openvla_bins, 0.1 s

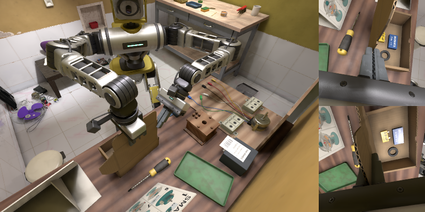R -91 110 531, -2 69 73, -69 -53 49, 2. L -2 66 612, -52 84 18, -70 -53 48, 2. Base. Camera 647, 2 -68 -73

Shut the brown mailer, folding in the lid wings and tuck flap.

128 128 128 128 128 128 0 128 128 128 128 128 128 0 128 128 128
